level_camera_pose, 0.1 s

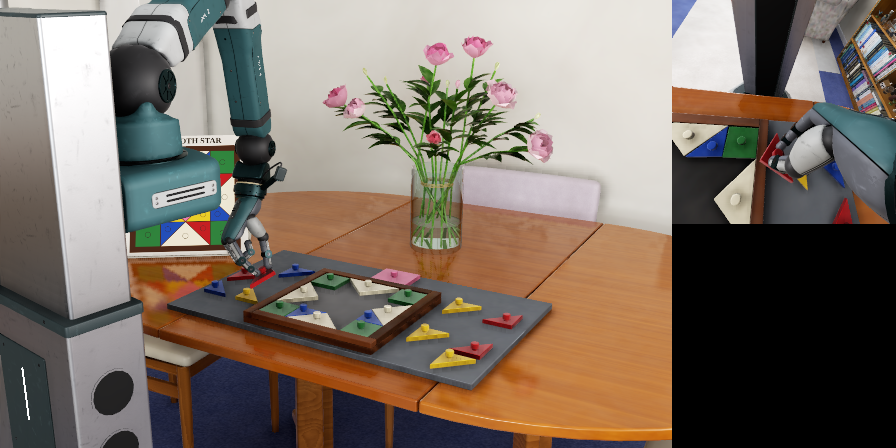R -154 541 1522, 46 88 -10, -80 36 -48, 4, tips 15 32 124, 16 58 126, 7 44 68. Base. Camera 1338, 0 29 96, 100 1 0
R462635631546588490420536452004t500500500i500500500m500500500 B500500500

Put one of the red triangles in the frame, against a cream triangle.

R468633632553582481416553491000t500504499i500496499m500500501
